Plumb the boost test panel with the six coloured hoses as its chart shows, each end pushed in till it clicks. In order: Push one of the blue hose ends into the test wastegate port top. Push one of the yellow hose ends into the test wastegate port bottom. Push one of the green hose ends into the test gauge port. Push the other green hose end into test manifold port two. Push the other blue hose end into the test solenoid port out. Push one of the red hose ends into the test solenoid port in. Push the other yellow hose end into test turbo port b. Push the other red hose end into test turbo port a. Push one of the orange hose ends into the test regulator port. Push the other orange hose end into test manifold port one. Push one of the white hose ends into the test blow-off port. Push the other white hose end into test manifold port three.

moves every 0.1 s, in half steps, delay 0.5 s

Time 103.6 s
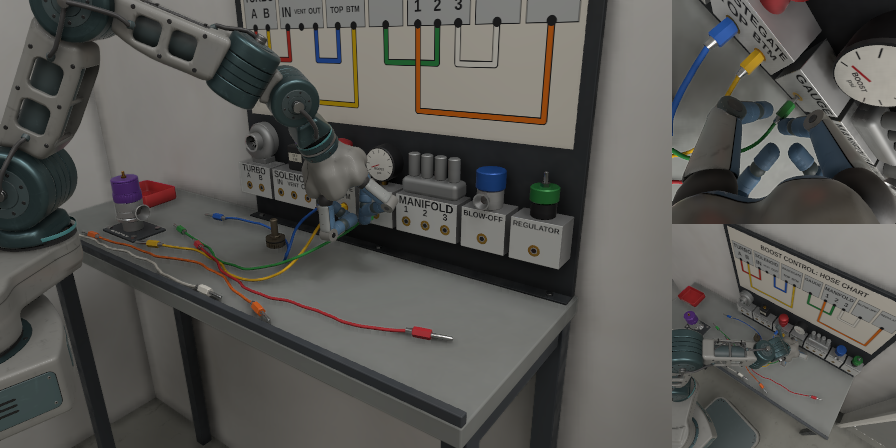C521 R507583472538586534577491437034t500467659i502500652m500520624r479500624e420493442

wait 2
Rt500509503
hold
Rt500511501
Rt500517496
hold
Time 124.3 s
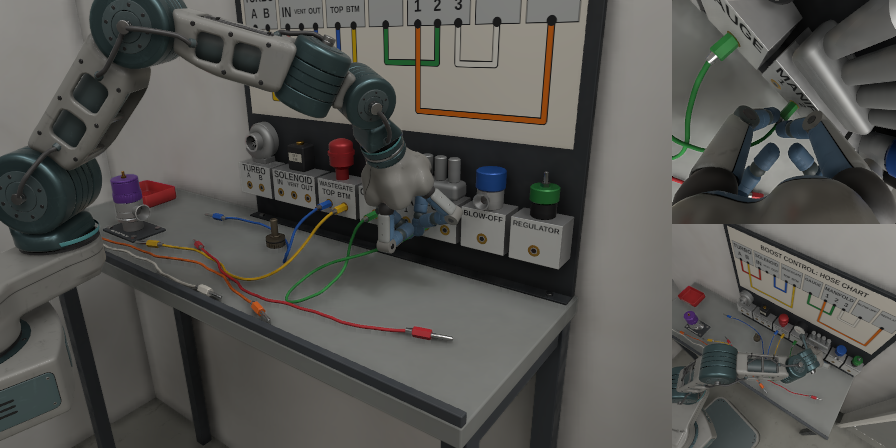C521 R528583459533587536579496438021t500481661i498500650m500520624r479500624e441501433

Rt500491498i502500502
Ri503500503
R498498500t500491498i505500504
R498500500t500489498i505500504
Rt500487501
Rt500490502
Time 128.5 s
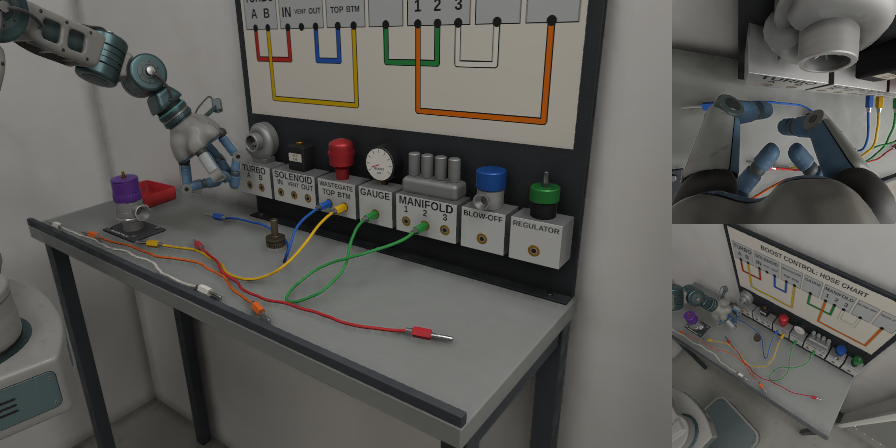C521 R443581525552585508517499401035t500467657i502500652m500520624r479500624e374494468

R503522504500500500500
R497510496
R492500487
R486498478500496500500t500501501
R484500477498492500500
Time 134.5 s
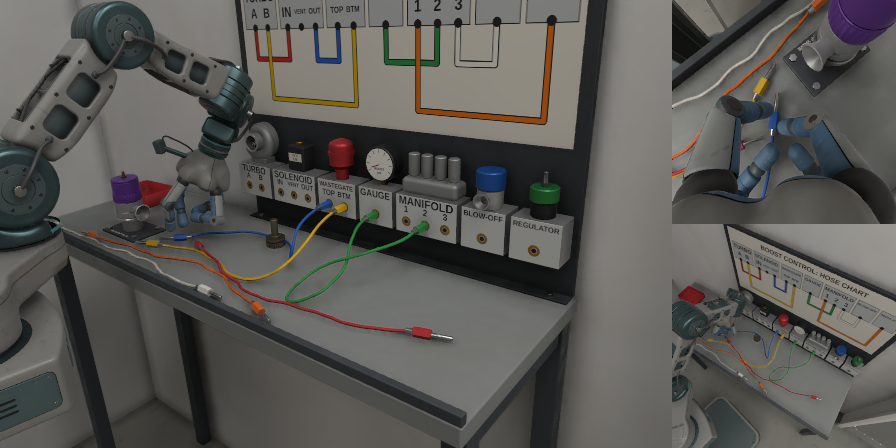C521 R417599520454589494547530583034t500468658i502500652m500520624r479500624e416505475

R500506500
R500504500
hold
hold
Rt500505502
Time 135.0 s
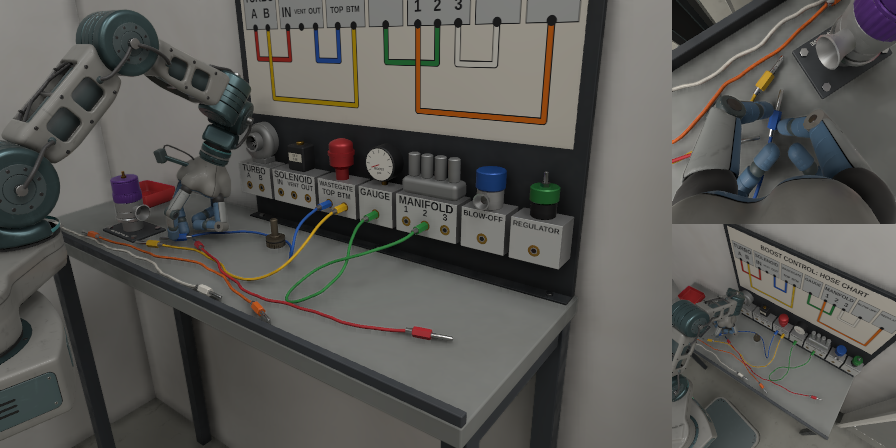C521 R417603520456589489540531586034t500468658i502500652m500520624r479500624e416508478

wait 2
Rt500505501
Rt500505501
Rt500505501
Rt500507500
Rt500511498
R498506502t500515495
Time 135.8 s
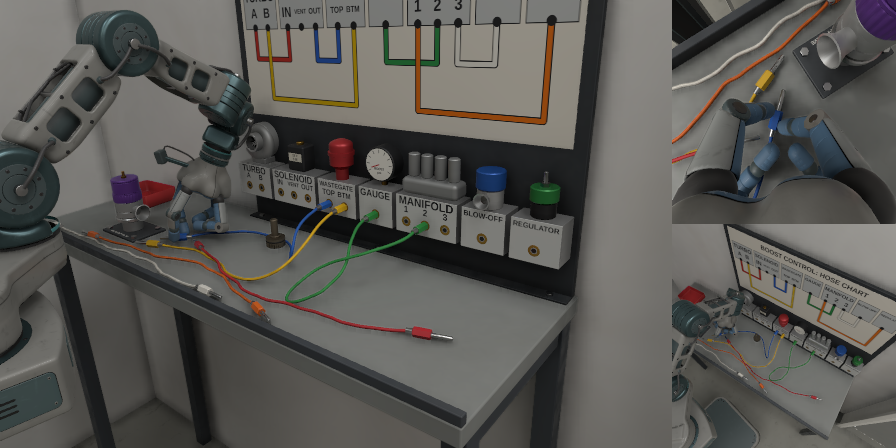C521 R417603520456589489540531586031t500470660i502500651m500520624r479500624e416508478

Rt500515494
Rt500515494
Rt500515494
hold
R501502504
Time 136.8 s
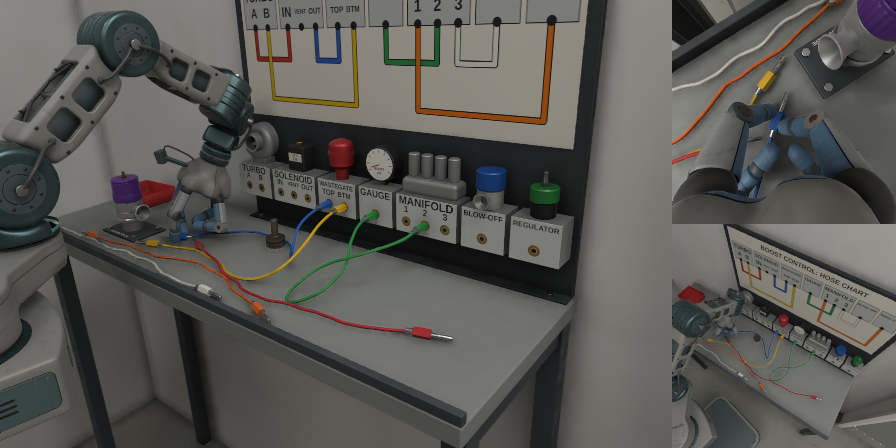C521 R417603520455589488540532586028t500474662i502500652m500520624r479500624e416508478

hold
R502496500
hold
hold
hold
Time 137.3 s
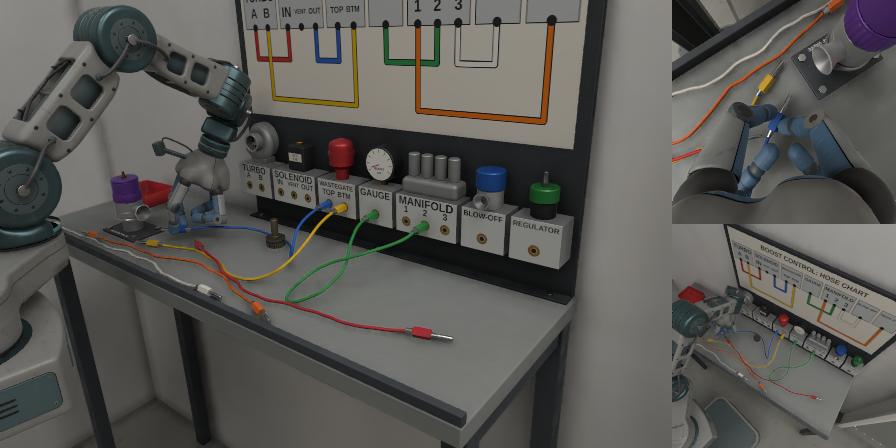C521 R417598520456589489540531586027t500475661i502500652m500520624r479500624e415506477

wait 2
R498496498
R497492496
R499486496
R501480496
R503472495500502500500
R504466489502508500500
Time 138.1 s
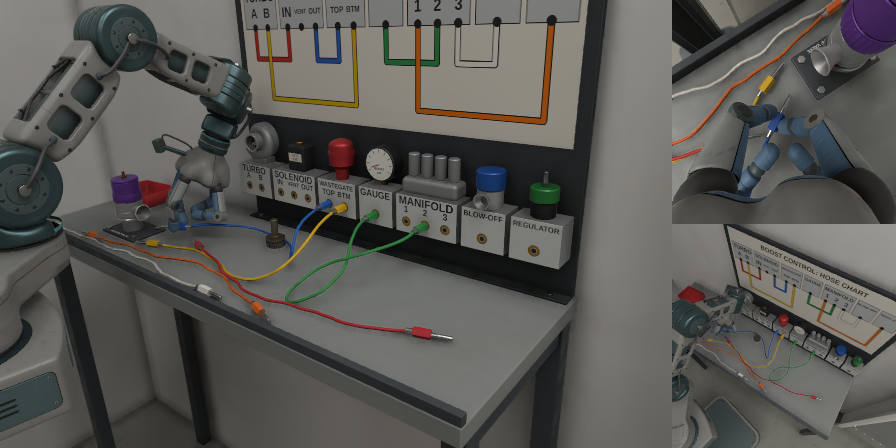C521 R417597520456589489540531586027t500475661i502500652m500520624r479500624e416506477

R509460482502520498500
R512454476501530496500
R515452469501534494500
R516454465501536494500
R519456460501536494500
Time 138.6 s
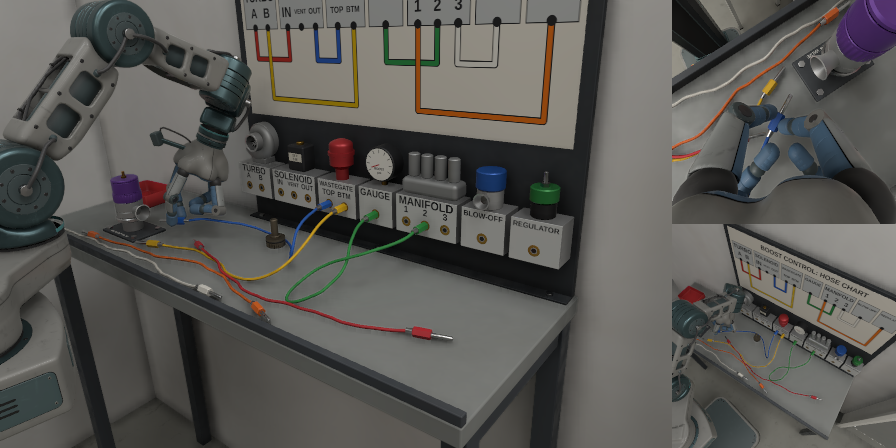C521 R417593519456589489541531586027t500475661i502500652m500520624r479500624e415504475

R523458457501536494500
R525460457501534494500
R527462457501534494500
R529466456501536494500
R530470454501536494500
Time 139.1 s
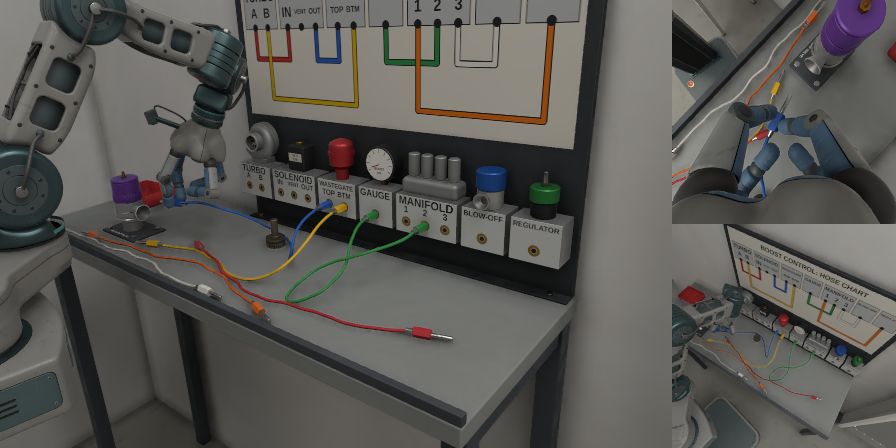C521 R420583514458591500560528575027t500475661i502500652m500520624r479500624e410494463

R533472456501536494500
R537476457501536494500
R539480458501534494500
R542484460501534494500
R547492465501536492500
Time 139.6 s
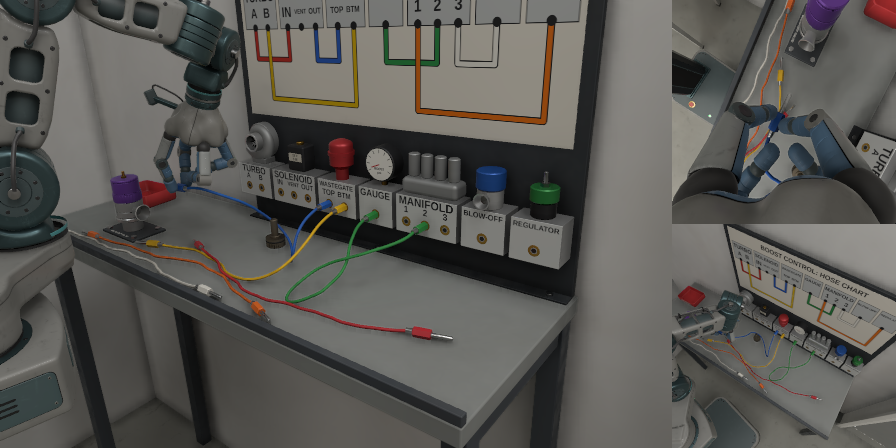C521 R428571502467593516585521548027t500475661i503500652m500520624r479500624e401487450

R550500471501536492500
R553506478501536494500
R554512484501536494500
R553520492501536492500
R553524501501536492500
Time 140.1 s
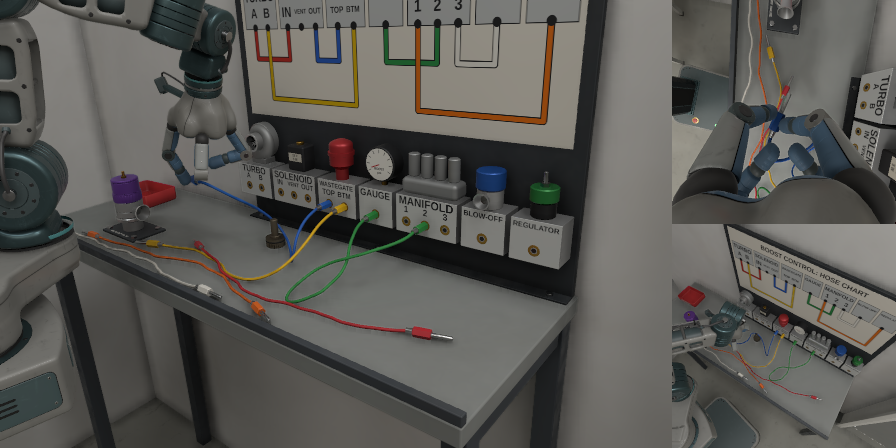C521 R438565491480594527597515518027t500475661i504500653m500520624r479500624e394485443

R552528507501536492500
R549530513501536492500
R546534520501536492500
R545534524503536491500e510508521
R539532527503536491500
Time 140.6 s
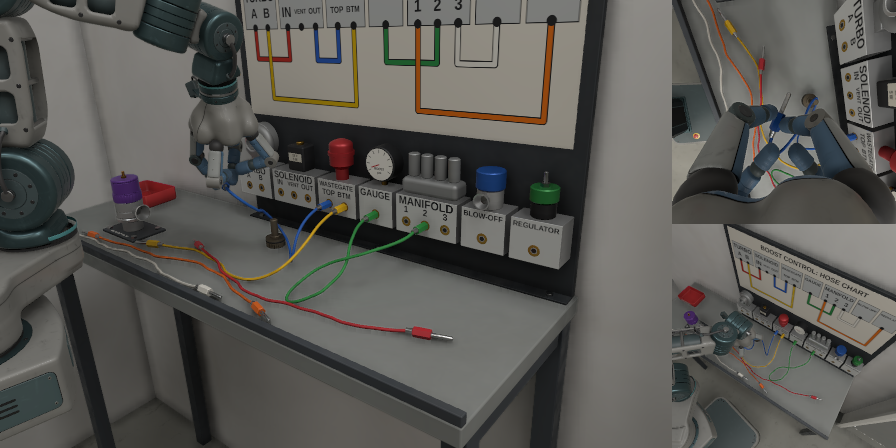C521 R452567485496595532598509485027t500475661i504500653m500520624r479500624e393485442

R532530529501536492500
R527526528501534492500
R522520522503532491500
R511510518501520494500
R506506511499510496500
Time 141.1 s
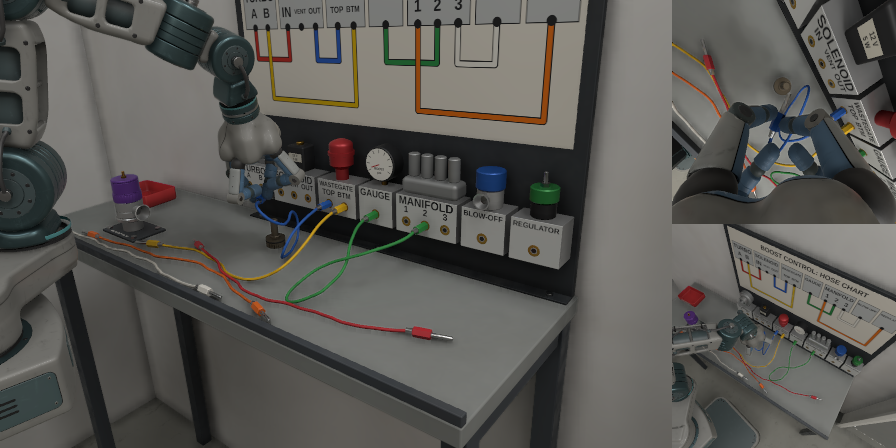C521 R466576489512594532589504454027t500475661i504500653m500520624r479500624e397486445

hold
hold
hold
hold
hold
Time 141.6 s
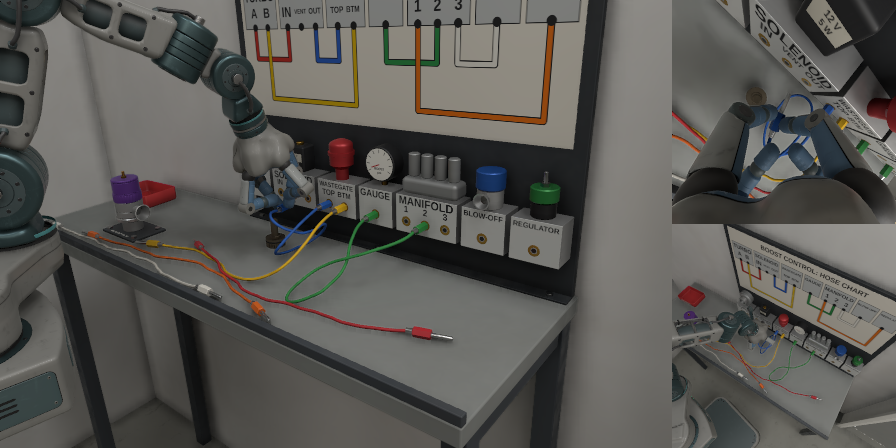C521 R473582495526593527572500431027t500475661i504500653m500520624r479500624e399488450

hold
R500500502502504500500
R500500502502508500500
R501502504504514497500
R501502504505518495500
R501500504505520495500
R501500504505520495500
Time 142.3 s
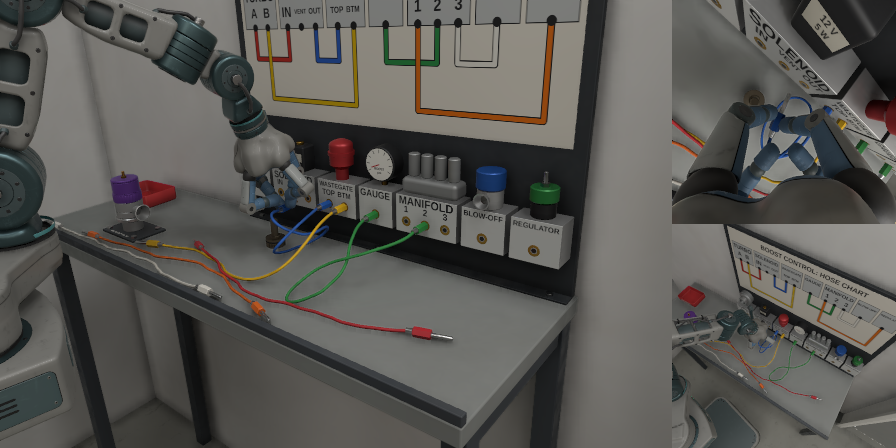C521 R473582496527593526571499430027t500475661i504500653m500520624r479500624e399488450

R501500504503516495500
R501500504502510498500
R500500502
R500500500500502500500
hold
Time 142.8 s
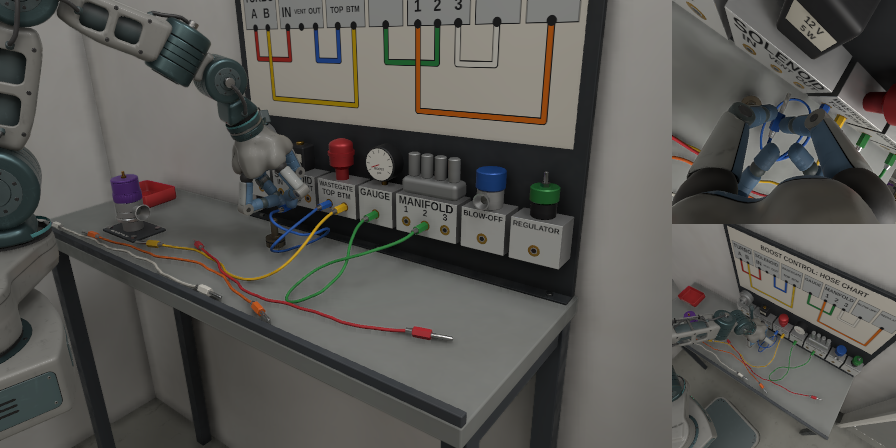C521 R474582497533591526561500421027t500475661i504500653m500520624r479500624e396488451

R500500500
hold
hold
hold
hold
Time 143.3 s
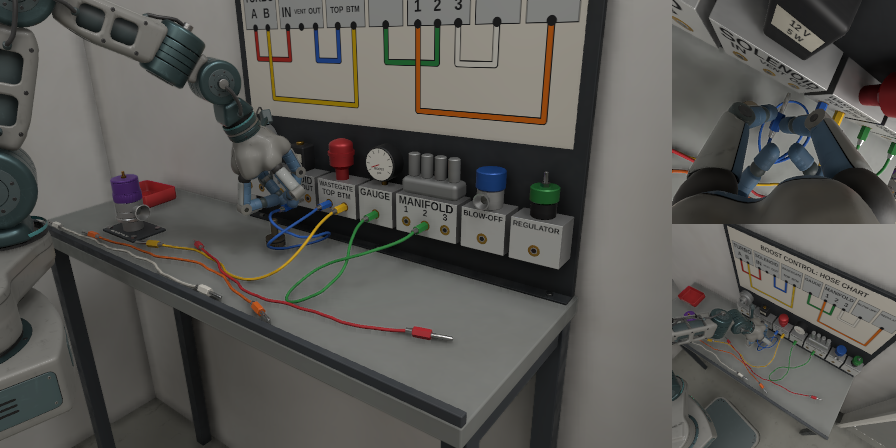C521 R474582497537590525554501416027t500475661i504500653m500520624r479500624e395488452

R503500504
R507500507
R510500510
R512500512
R510498510
R505500507
R503500504
hold
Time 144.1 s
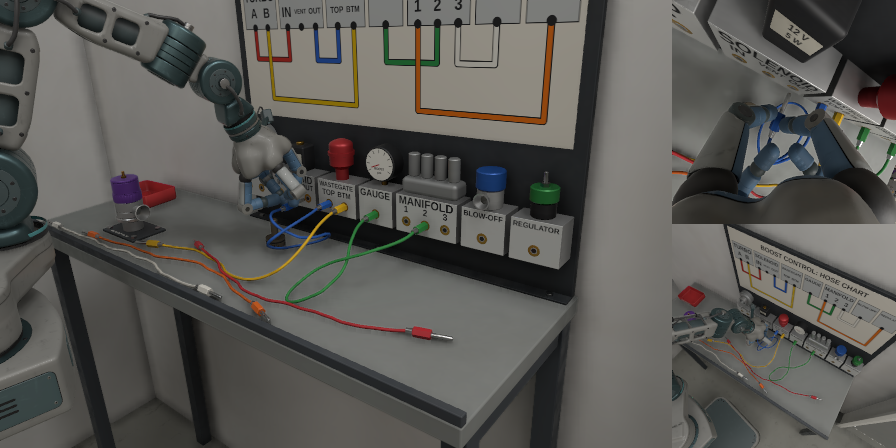C521 R475582498537590524554501416027t500475661i504500653m500520624r479500624e396488452

hold
hold
hold
R503500504502500498500
R505500507503500495500
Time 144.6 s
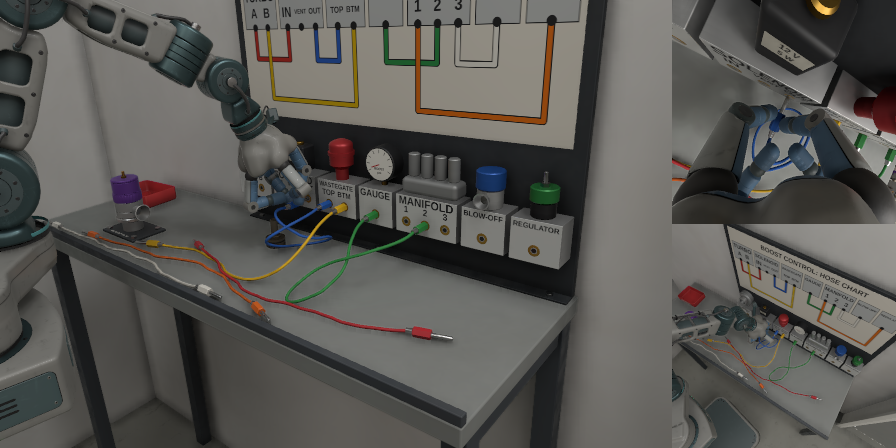C521 R477582500537590524554501416027t500475661i504500653m500520624r479500624e398489453

R508500509509498492500
R508500509514498489500
R508500509514498487500
R510500508512498490500t500514494
R507500505509498492500
R505498503
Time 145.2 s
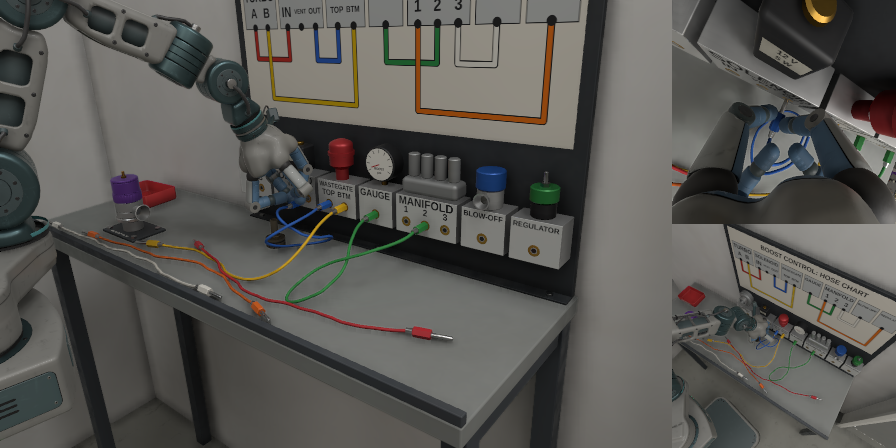C521 R478583501539588526554501416027t500475661i504500653m500520624r479500624e398489453

hold
hold
Rt500495499
hold
Rt500495499
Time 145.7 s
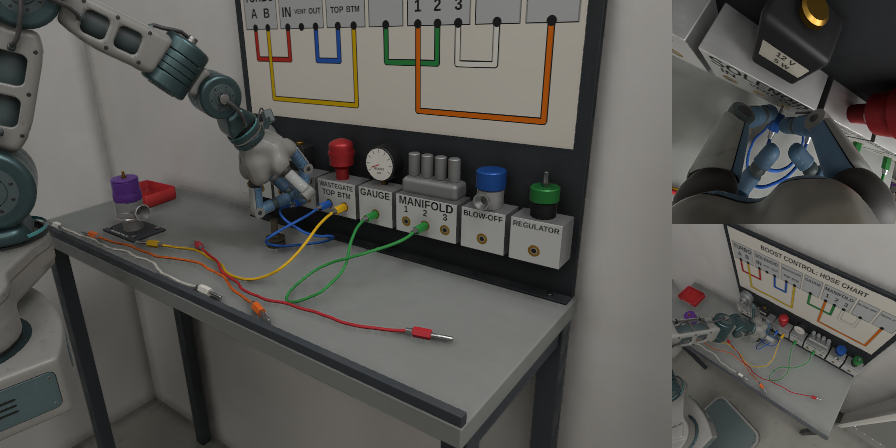C521 R479583503545582535556505417026t500475661i504500653m500520624r479500624e397489452

Rt500495498
R498500500t500492500
Rt500492501i499500500
Rt500495501
hold
hold
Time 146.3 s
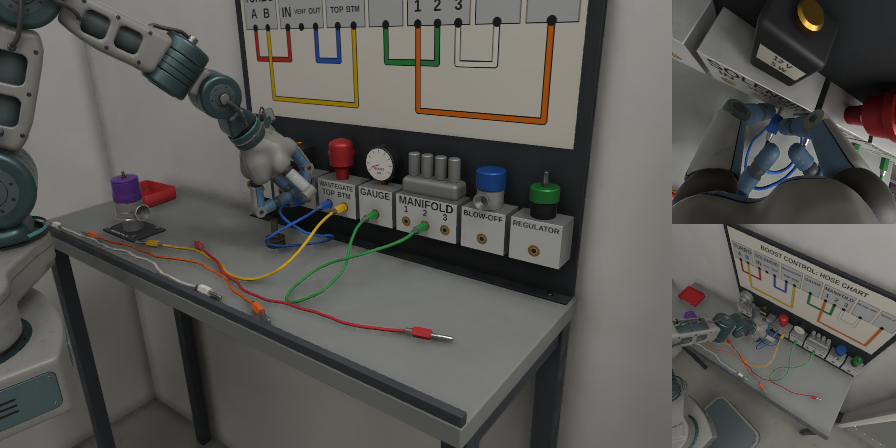C521 R480582503545582535556505417031t500471660i502500652m500520624r479500624e397489452

R498502498498496500500i498500499
R497502494496490503500
R492504489494482503500
R489504484492474503500
R485506482491470504500
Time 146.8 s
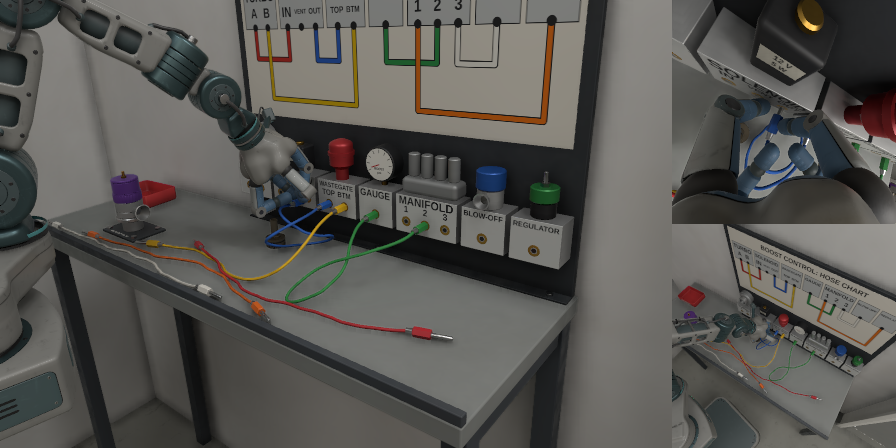C521 R479582503546582535556505417039t500462660i502500652m500520624r479500624e397489452

R485506484491470504500
R488506490492476503500
R491504496496484503500
hold
hold
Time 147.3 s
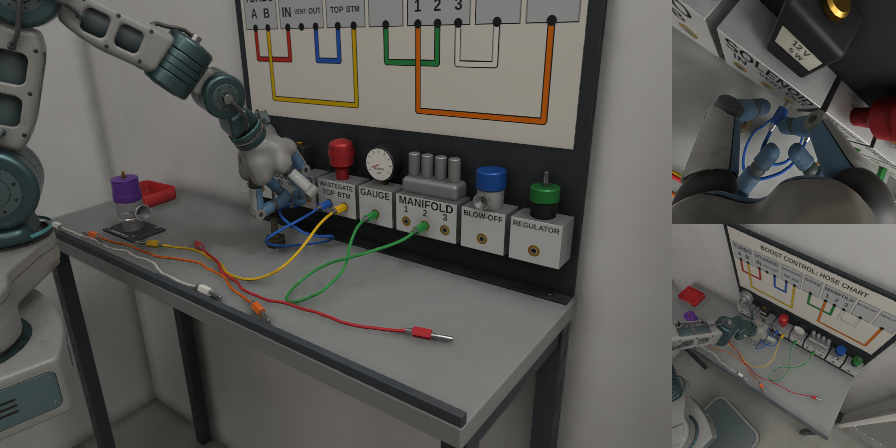C521 R478583500539584538568502427039t500462660i502500653m500520624r479500624e398488450

hold
Rt500516498
Rt500510502
Rt500511502i498500499
Rt500513500
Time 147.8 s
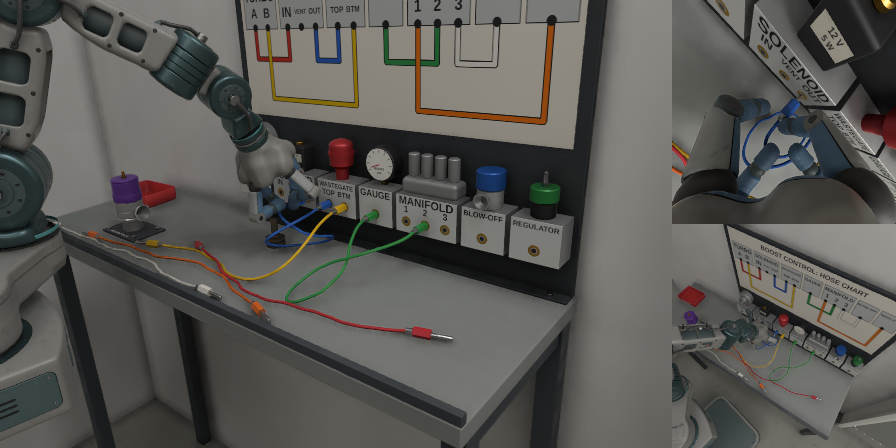C521 R475584498531587539578500438039t500462660i502500652m500520624r479500624e400488449

Rt500517496
hold
Rt500521492
Rt500522490
Rt500524488
Rt500527485
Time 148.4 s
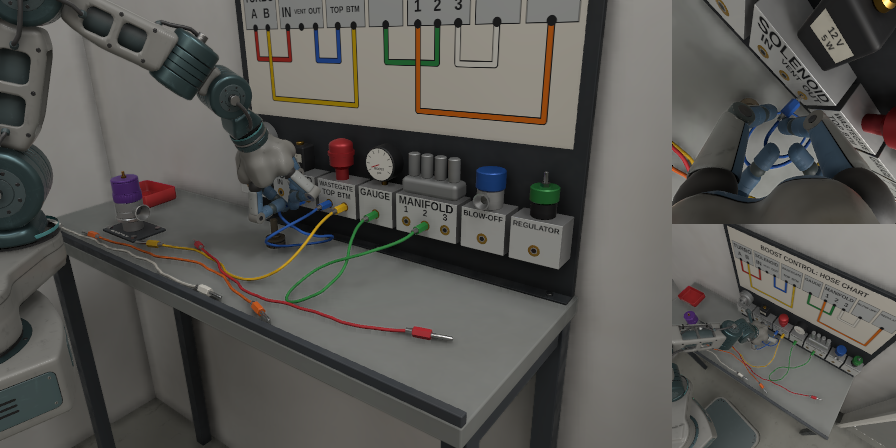C521 R475584498531587539578500438025t500477661i502500652m500520624r479500624e400488448

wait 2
R502498502
R503496506
R508496511
R513496516
R518496521
R521498525500500498500
R523496528t500512495
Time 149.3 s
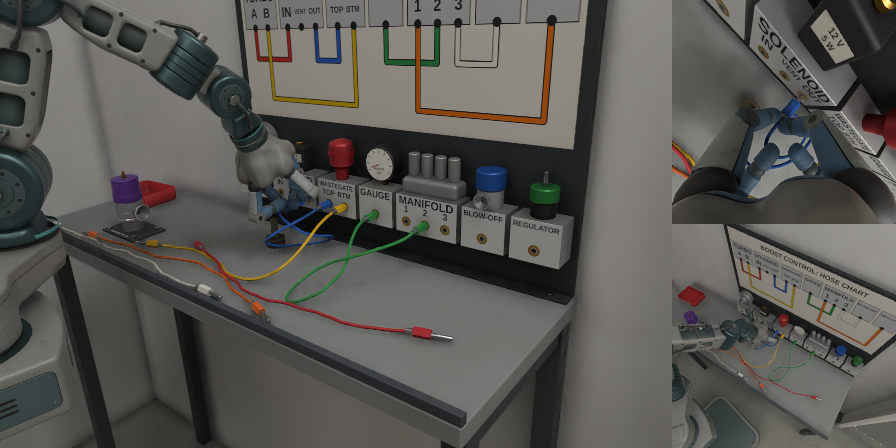C521 R475584498531587539578500438020t500481661i502500652m500520624r479500624e401488449

R526496532t500520490
R526494530t500526486
Rt500526485
R506496511
R501494504t500526485
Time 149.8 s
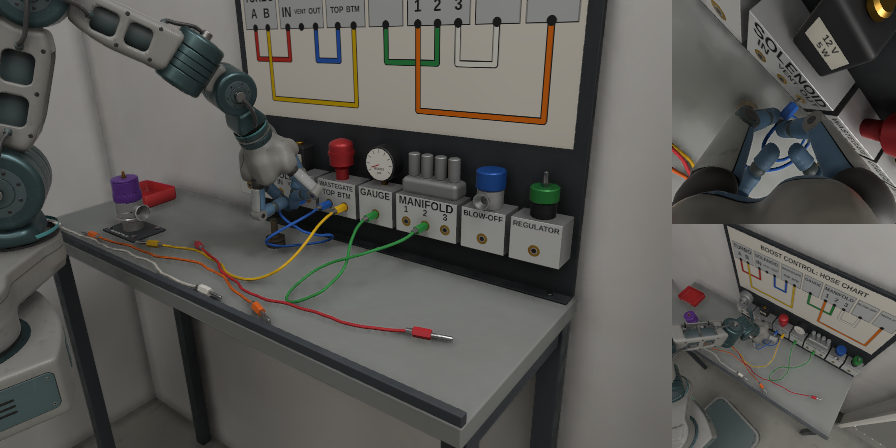C521 R476584500529588538579501438020t500481661i498500649m500520624r479500624e403489450

R496494499
R493496495
hold
hold
Rt500495499i503500502
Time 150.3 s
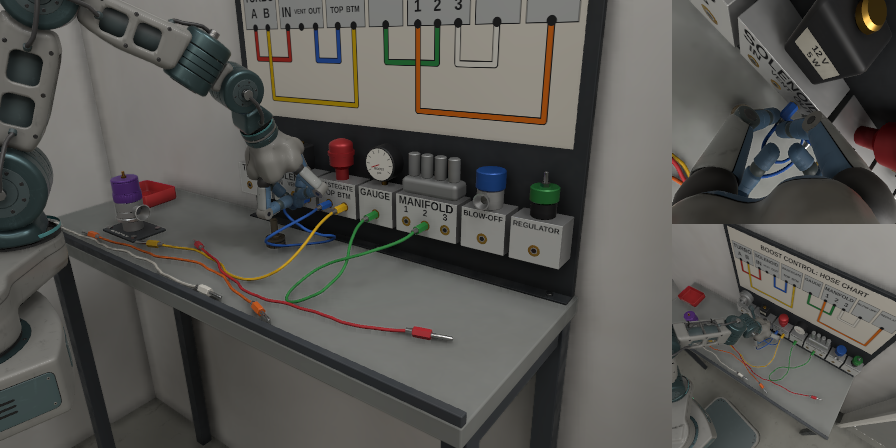C521 R478584502529588538579500439020t500481661i498500649m500520624r479500624e404489451

Rt500491498i504500504
Rt500491498i506500505
Rt500491497i505500504
Rt500485500
Rt500489501i503500501
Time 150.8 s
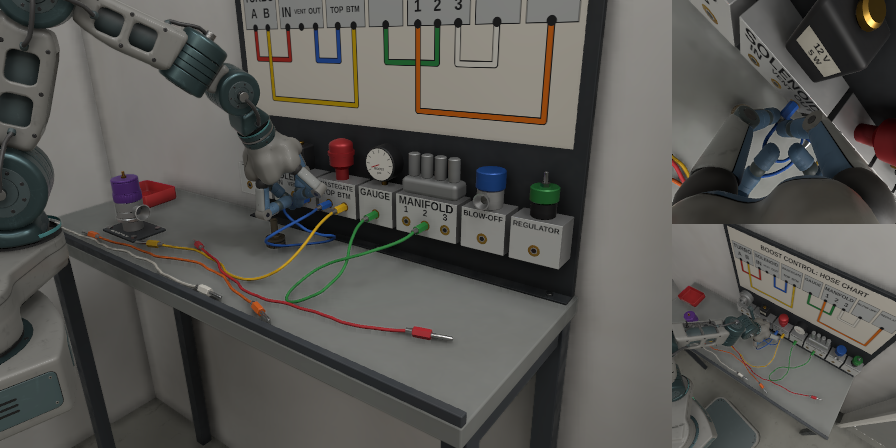C521 R478584501531587539578500438021t500481661i499500650m500520624r479500624e403489450

Rt500494502i502500500
Ri501500499
Rt500501501i500500498
R496498503
Ri499500498
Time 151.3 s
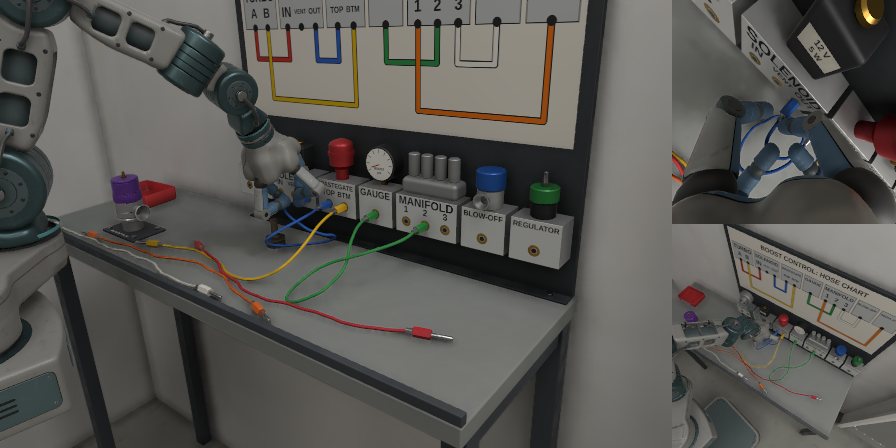C521 R477583500531587539578500438037t500464658i502500653m500520624r479500624e402488450

Ri498500499
Ri497500500
R496494499i495500500
R491488494i493500499
R483480487500496502500i494500499
R476472482500492502500t500501500i498500499
R468468479499482506500t500503498i503500500
R456472480498470511500t500504498i505500501
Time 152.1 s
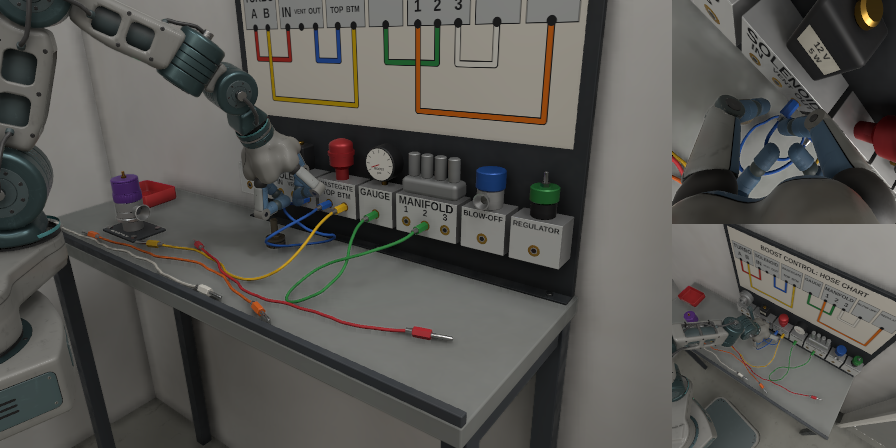C521 R477583501531587539578500438040t500462660i501500651m500520624r479500624e402488450

R450480485498464513500t500504498
R448486491498464513500
R445494498498462513500
R442502502498462513500t500501499i501500500
R442508504498462513500
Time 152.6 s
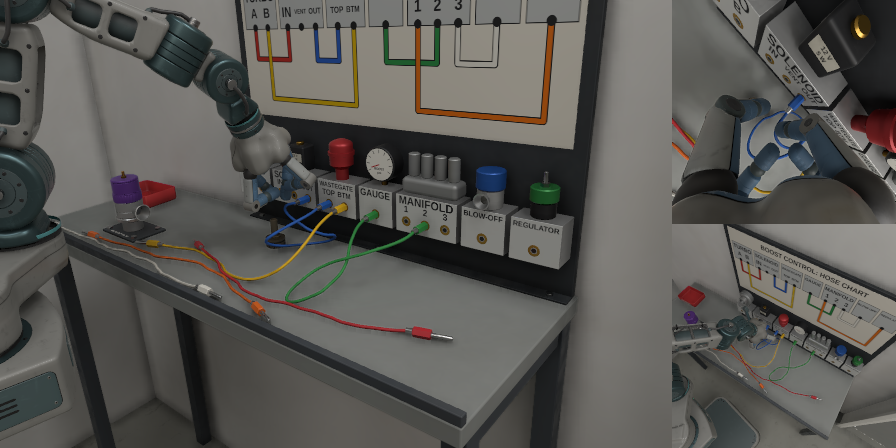C521 R472577498527587541582501443039t500463660i497500651m500520624r479500624e397486446

R443512508498462513500
R447518510498462513500
R451524511500462512500
R453530510500464512500
R455536510498464513500
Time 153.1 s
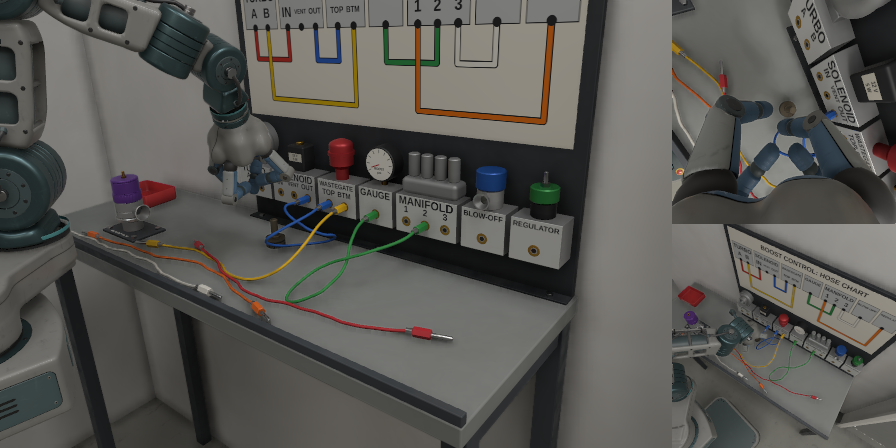C521 R457574496503590544596510473035t500467658i501500652m500520624r479500624e396485444

R463544511498462513500e545522524
R474548511498462513500
R483546507498466511500
R491540504498470511500
R496528501499480506500
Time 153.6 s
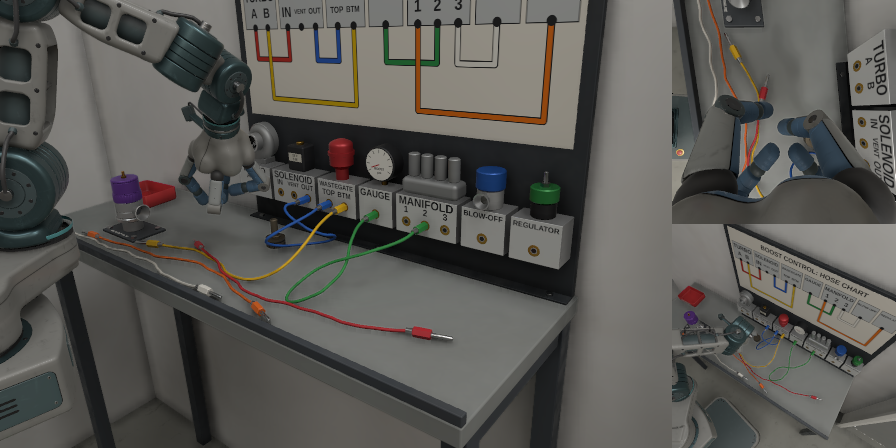C521 R442580498479589540598520507034t500468657i501500652m500520624r479500624e403487445

R498518502500490502500
hold
hold
hold
hold
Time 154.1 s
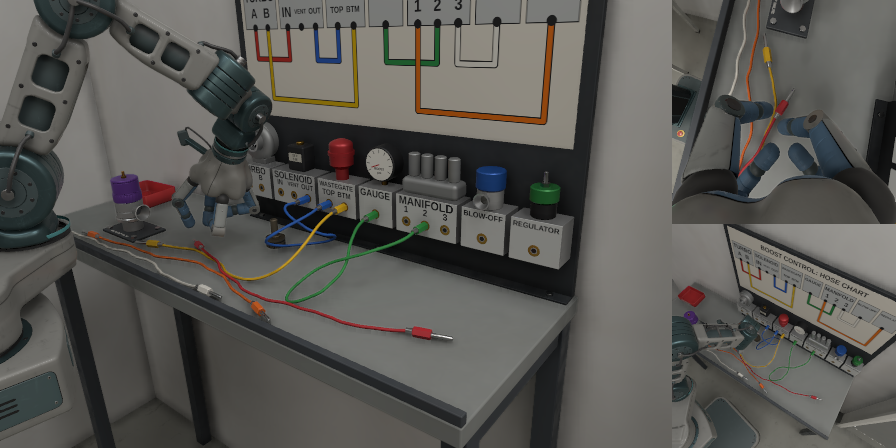C521 R435591500458587528588530537034t500468657i501500652m500520624r479500624e416493452

R497508505
R492516510
R490526510
R491534508
R496532503
R498526500
